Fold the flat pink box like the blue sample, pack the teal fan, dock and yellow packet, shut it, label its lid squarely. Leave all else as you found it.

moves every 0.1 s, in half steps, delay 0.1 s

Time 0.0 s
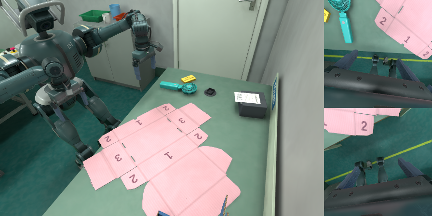C542 R391637401499600500443500418110e329593360 L467626455500600500443500418110e452582528

hold
R500496500 L500496500
R500484500e500484500 L500484500e500484500
R500470500e500468500 L500468500e500468500
R500456500e500458500 L500456500e500458500
R500448500e502454501 L500448500e498454499
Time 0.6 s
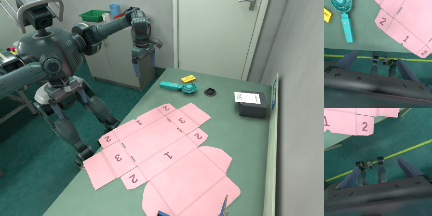C542 R391631401499600500443500418110e329587360 L467619455500600499443500418110e451577528

R500452500e502456501 L500452500e498456499
R500460500e500460500 L500460500e500460500
R500458500e500458500 L500460500e500460500
R500460500e500460500 L500460500e500460500
R500462500e500462500 L500462500e500460500
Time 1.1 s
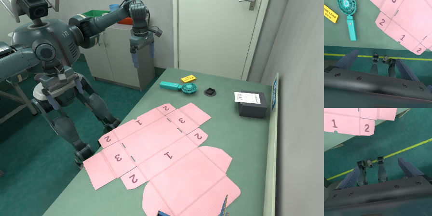C542 R391620401499600500443500418110e329578361 L467608455500600500443500418110e451567528

R500462500e500462500 L500462500e500460500
R500462500e500460500 L500462500e500462500
R500464500e500462500 L500464500e502464501
R500474500e498466499 L500474500e503466502
R500486500 L500486500e502478501
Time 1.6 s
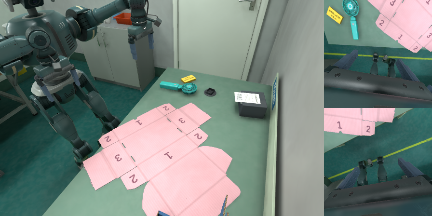C542 R391610401499600500443500418110e329568360 L467598455500600499443500418110e451557528

hold
hold
hold
hold
R500500500
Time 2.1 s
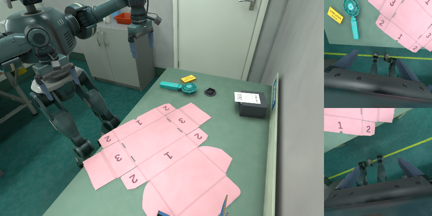C542 R391609401499600500443500418110e329565360 L467598455500600500443500418110e452554528

L500500500 B505498502
B514495505
B525490508
B536486511
B545483515
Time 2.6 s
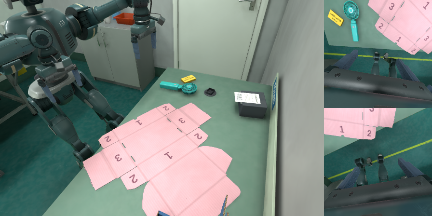C542 R397609396499600500445500417110e334565355 L472597451500600499444499417110e454554525

B552481518
B557479519
B560478520
B562477520
B562477520
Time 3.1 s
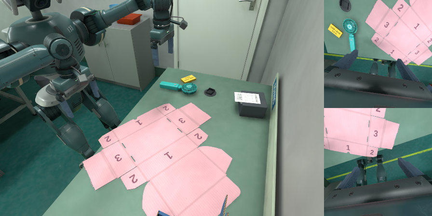C542 R422609374499600500450500413110e361565331 L493597435500600499450500413110e470554508

B558479519
B554481518
B547483516
B538485513
B529489510
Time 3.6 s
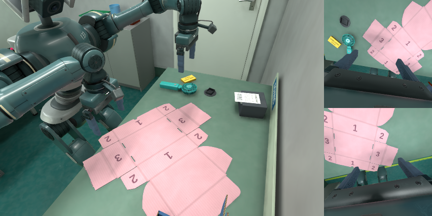C542 R448609355499600500456500410110e391565307 L515598420500600500456500410110e487554492

B519493507
hold
hold
hold
hold
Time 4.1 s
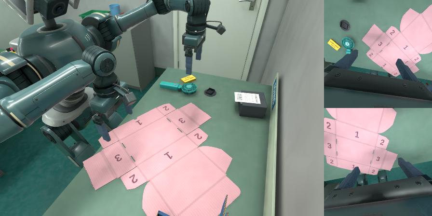C542 R454609352499600500458500409110e400565301 L520597418500600500458500409110e492554487

hold
hold
hold
hold
R501500503
R500502507504502500500
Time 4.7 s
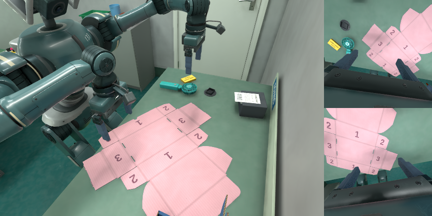C542 R454609351499600500458500409110e400565301 L520598417500600500458500409110e492554487

R501502517512506500500
R501504526516510500500
R499504537521514501500
R500502547528518500500e495508497
R502498555533522503500e493504496
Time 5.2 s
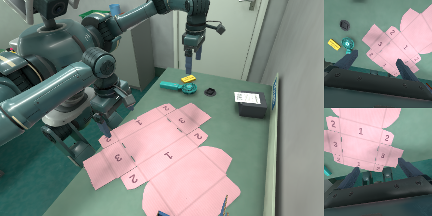C542 R454610357500599511451510413110e400567300 L520598417500600500458500409110e492554487

R503494562539526505500e495510497
R506486569544532508500e492518493
R507478574548536512500e494516494
R509470575553540517500e495514497
R514458574558544520500e491520495
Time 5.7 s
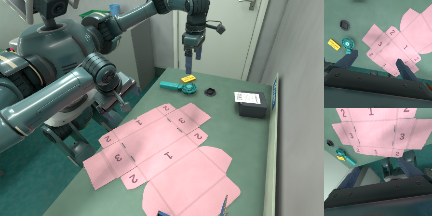C542 R455607374502588547429534438110e399570300 L520597417500600500458500409110e492554487

R518446571564548526500e488524493
R525434564567552533500e486524492
R533426550569554541500e486526492
R544418535574556548500e487524495
R554416518578556553500e485526494
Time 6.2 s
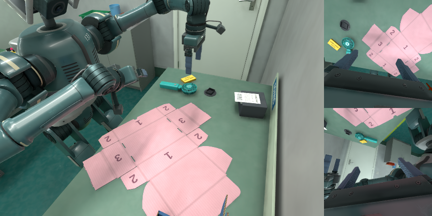C542 R462592392515551585404529499110e397575298 L520597417500600500458500409110e492554487

R565418497580556557500e487528495
R575422472583556563500e485522494
R581436450587556568500e481522493
R584452429588556571500e483528497
R584472410590554572500e483530497
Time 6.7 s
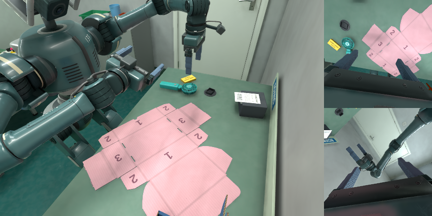C542 R482570387555496584428447545110e392583297 L520597417500600499458500409110e492554487

R578494395596552573500
R572516387602552575500
R559532384607550575500
R545556389609550574500
R528578394607550571500
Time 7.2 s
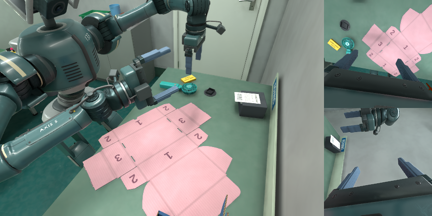C542 R500571361590489542491401493110e389587296 L520598417500600500458500409110e492554487

R509598403602552567500
R490610415598554565500
R472618430592556564500
R455622443586558563500
R439618457576558559500
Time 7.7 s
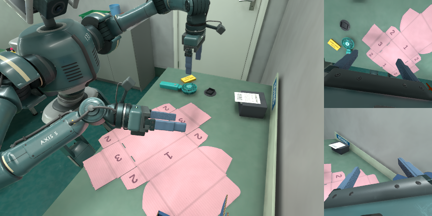C542 R500598336595531501515455412110e386594297 L520597417500600499458500409110e492554487

R426610472568558559500
R415602482559558558500
R410590491549554555500e492518502
R408574499542550551500e491522504
R407562503534548548500
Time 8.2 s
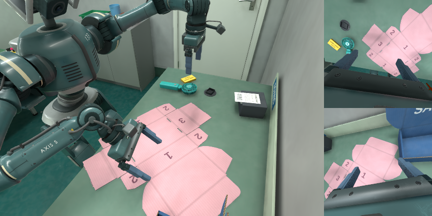C542 R479626329562578491470512405110e382598297 L520598418500600500458500409110e492554487

R410548507528544547500
R416538508521538543500
R424528506516532540500e496510502
R431520506512528535500e496512502
R443512506509522528500e496510502
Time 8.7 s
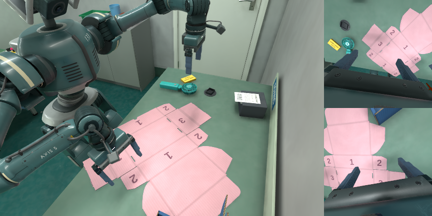C542 R456638331522598496431513429110e380601297 L520597417500600499458500409110e492554487

R453508505506518525500
R463506504503514518500
R475504504502510513500
R486500501502504508500
R496500500
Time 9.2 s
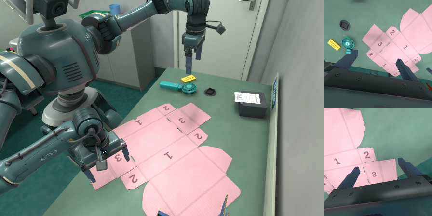C542 R444641333501600500419501441110e379602298 L520598417500600500458500409110e492554487

R500500500500500500500
R500500500
hold
R500500500500500500460 L500502500500500500460
R500500500500500500460 L502508497500502500460
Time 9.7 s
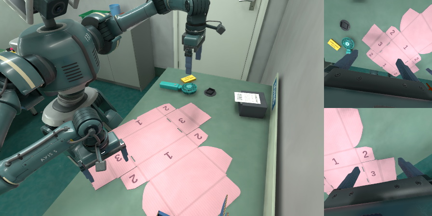C542 R443641333500600500419500442110e379602298 L520598417500600500458500409110e492554487

R500502500500500500460 L507518492500506500460
R500504500500500500460 L511536486500512500460
R500506500500500500460 L517554480500516500460
R500508500500500500460 L520566475500518500460
R500508500500500500460 L521568473500520500460
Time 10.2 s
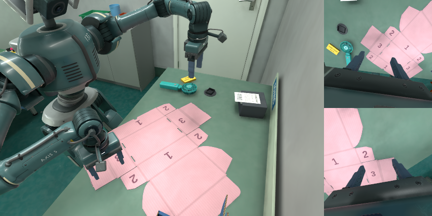C542 R443642333500600500419500442069e379602298 L522607414500600499449499414066e495559483

R500508500500500500460 L521570473500522500460
R500506500500500500460 L521570473501522498460e508528467
R500506500500500500460 L521570473500522500460e506528466
R500508500500500500462 L523568474500520500466
R500508500 L523570474500520500500
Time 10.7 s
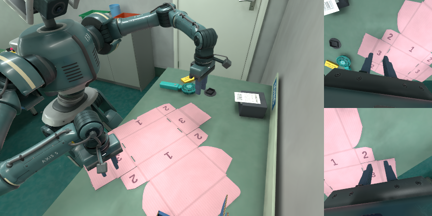C542 R443643333500600500419500442024e378603298 L528626406499600500433500426021e497568474

R500508500 L521568473500522500500
R500506500 L520566475500520500500
R500506500 L519560476498518499500
L513546482499514497500
R500504500 L509528489501510498500
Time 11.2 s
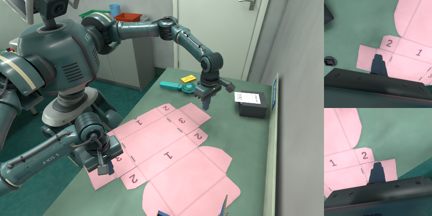C542 R443645333500600500419500442000e378604298 L533642400499600500421499438000e497577465

L503512495500504500500
L501504498
hold
hold
R503540502498500503500 L505540499502500497500e497510489
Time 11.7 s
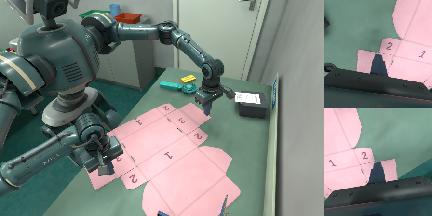C542 R443646333500600500419500442000e378604298 L534646399500600500419500441000e497580463

R507582504495500504500 L508580498503500495500
R507602504494500506500 L507598497505500496500
R507596504497500505500 L505590499503500495500
R504570505 L501568498
R502546501 L501546498501500498500
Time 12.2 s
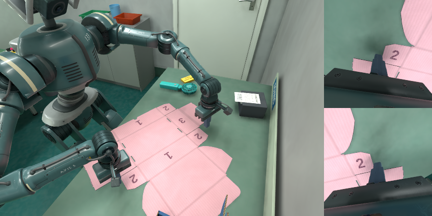C542 R444668334495600497419495442000e380612302 L536667398504600503419505441000e495590457

R502534501498500499500 L499534497
R502530501 L500530500
R500518500 L500520500
R500516500
hold
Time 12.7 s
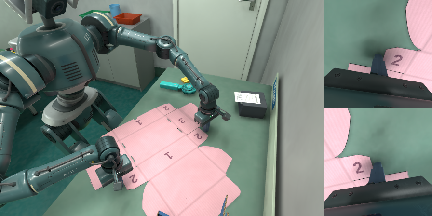C542 R445672334497600496419495442000e380614303 L535672398504600503419505442000e493594455

hold
R509508508 L491508495
R516500512 L484502488
R518494513 L482496487
R510492506 L488492493
R516490500501494498500 L488492505499496502500
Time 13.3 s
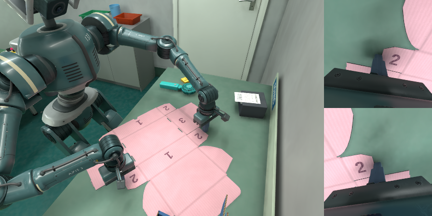C542 R446672335495600496419493442000e383615303 L534672397505600504419506441000e494593456

R526494495502488497500 L486496515499490502500e507486523
R537496492502484497500 L483500525499486502500
R543496491502480497500 L480500530498482503500
R547496491502478497500 L477500535498480503500
R549496492502476497500 L475500539498478503500
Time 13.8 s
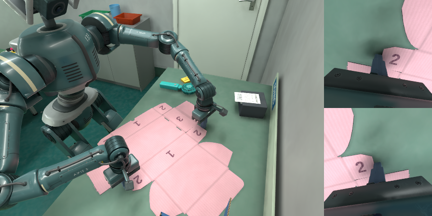C542 R453672332495600495427493432000e388615304 L532671404505600504427507432000e496590466

R552496494502476497500 L473500542498476503500
R555496498502474497500 L470500543498476503500
R554496499502474497500 L469498540499476502500
R553496501502476497500 L469498537499476502500e501484542
R549498504501478498500 L469498533498478503500
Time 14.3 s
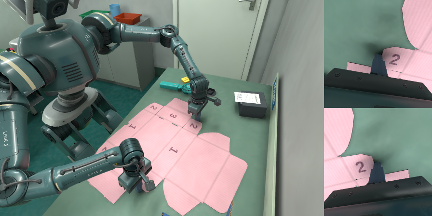C542 R464671329496600495442493419000e396615307 L527671416504600505442507419000e497588477

R545498506501478498500 L469498528496480502500
R539498509502480497500 L472498523497482501500
R532496509504484498500 L475498518499486502500
R521496508
L492498498
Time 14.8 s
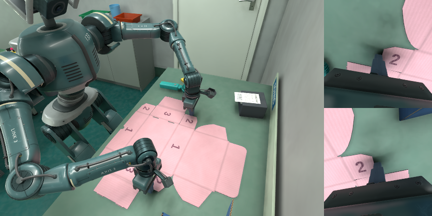C542 R474671328497600494457493410000e404614310 L521671425503600506458507410000e497586487

R507498509502498497500 L494498494
hold
R504498509
R504496509499492490500 L495496492494506494500
R506490510491480476500 L496490491488518477500
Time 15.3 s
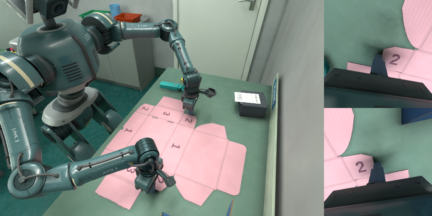C542 R475671328497600494458493410000e405614310 L521671426503600506458507409000e497585487

R507480511485478463500 L495480488482520464500
R507470516484492456500 L493470484478508459500
R508464521495508457500 L490464478473494470500
R510462529516516470500 L487462471467484492500e490490536
R515464534533510480500e477494488 L484462465462488510500e487492537
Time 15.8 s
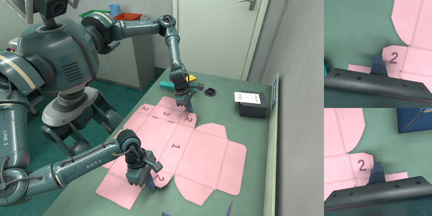C542 R476666329527595481462493408000e395614306 L521666425531595492455507411000e495583497

R518466541541494482500e475490487 L482466457459504518500
R524472547541482482500 L481472449459518518500
R527480553535478484500 L478482443463522515500
R525482548527482486500 L481482447472518511500
R518492548519490495500 L475492455484512511500
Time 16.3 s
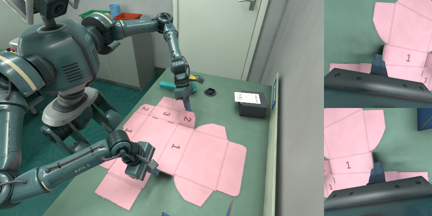C542 R481658339542590512468527409000e389613304 L516657414518590460453472416000e492583505

R516504544509498508500 L476506458497504512500
R517518545499502521500 L479520457515498514500
R519532546493504528500 L477532456528494512500e526498409
R518542543489506531500 L479540457531494511500e521502401
R515546537487506530500 L484546465531496511500e513510408
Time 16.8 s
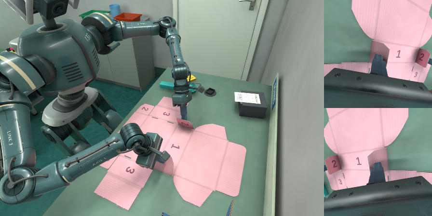C542 R486660352532593519467530411000e401616310 L510660402506593463454470417000e496584492

R511550525487504530500 L489552475531496511500e506514411
R505542515490502524500 L494544487524498510500
R503522507 L499522495
R502500501501500503500 L500500500
R500484500 L500486500500500500500
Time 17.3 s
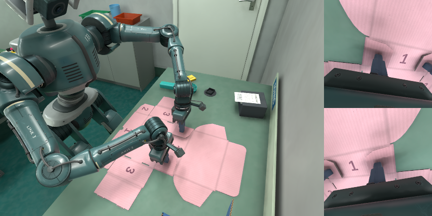C542 R488670358511599510459513410000e416618320 L507670396498599485458486410000e497587473

R498456496501500503500 L502458504501500503500
R497422489501500505500 L507422509502500504500
R501410475501500505500e512454484 L520408517504500505500
R510422452499500506500 L541422525507500504500
R521450429496500507500 L568450531508500502500
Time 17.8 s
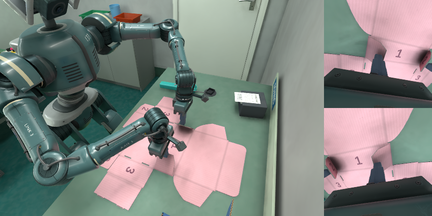C542 R488656355507599511459513410000e418611317 L509656398496599487458487410000e498581476

R535482409492500505500 L591482535508500498500
R544510398491500504500 L604510536509500496500
R545536401491500504500 L604538532509500496500e499522462
R544552405491500504500 L601552530509500496500e497530447
R545560413491500504500 L594558526508500495500
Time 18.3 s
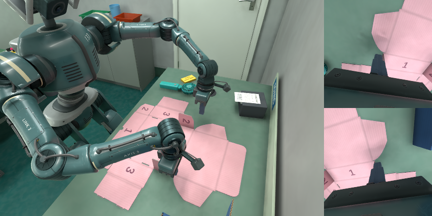C542 R498655329502600504458505409000e424604319 L536654407497600496458495409000e497583470

R539552426492500502500 L580552522508500495500
R525538450 L554540516
R514522469 L531522507502500497500
L513510501
L504504500
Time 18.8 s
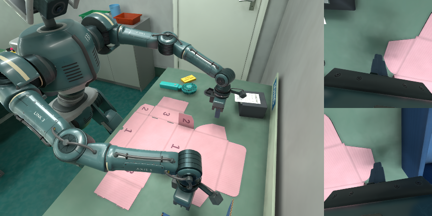C542 R505664315500600501458501409000e432601327 L551664411499600500458500409000e495590458

hold
R500502500
hold
hold
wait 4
R499516502496500502500 L498514496503500499500
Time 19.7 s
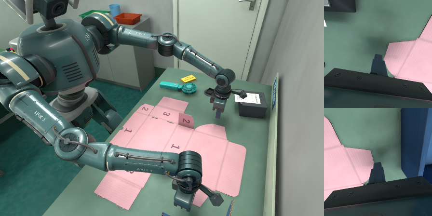C542 R505665314500600500458500409000e432601327 L551664411500600500458500409000e495591457

R497532501493500503500 L498530492505502499500
R497538501493502503500 L497540489507502497500
R497534501493502503500 L495536488507502497500
R503522514496494502500 L493520484504508498500
R509506520498486499500 L492506479501514498500
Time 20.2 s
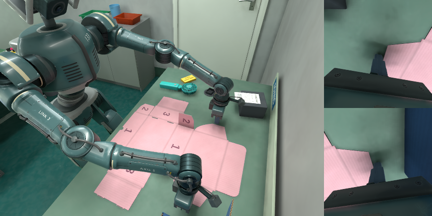C542 R505672315497600495458495409000e434604331 L550672409502600505457505410000e491596450

R511494513496486491500 L495498481498514492500
R507490509493490484500 L497492486493512484500
R506486510492492479500 L495488488488510481500
R506482513491492476500e455508450 L493484489485508477500e520462568
R508476514489498468500 L493476484482500471500
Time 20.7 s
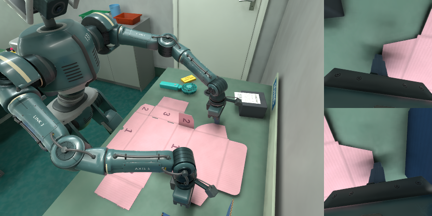C542 R506671316509599488466491407000e428607325 L551670408515599501449509414000e495592459

R509470520491508460500 L491470480475492467500
R510464527507514465500 L485464475468486483500
R515460537527514474500 L479462464462486505500
R519464542540502480500 L481464458459498518500
R523470544542486481500 L479472453460514520500
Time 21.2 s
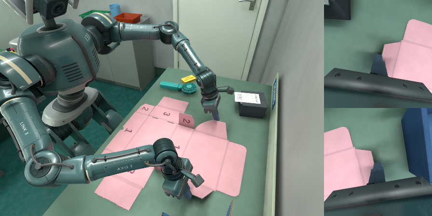C542 R507662320533594489456505411000e416608315 L549662404529594481459494409000e498584475

R529480550536478482500 L479480446462520517500
R529488552531480483500 L479488446467520513500
R523492551522486487500 L477490452476514509500e497516501
R515498546511494493500 L474498457488508505500e500506484
R516510544499500502500 L474508457503500499500e501496468
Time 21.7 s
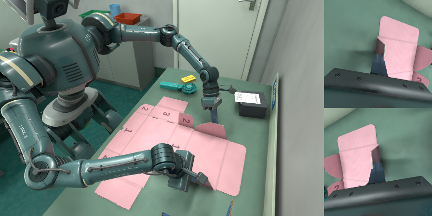C542 R514658332545587519472535411000e414612315 L543657392513587453449465421000e497589479

R519518546487506506500 L477520456513494494500e501492452
R520532544480508509500e541496533 L479534457520492491500e498494436
R518544541479508511500 L481542461521492492500e495500427
R513548529480508509500 L485548470521492492500
R508548518480508509500 L490548482518492492500
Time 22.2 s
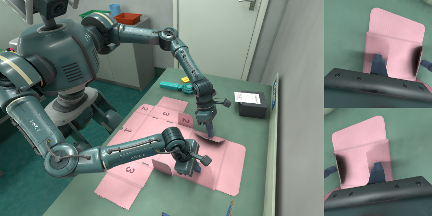C542 R519665344540592505465521409000e423611322 L537665381520592466451480415000e496588465

R503532507 L495530492510496494500
R502510501496502502500
R499490497 L500494500502500501500
R497470493501500503500 L501474505
R493436489502500504500 L505436512501500505500
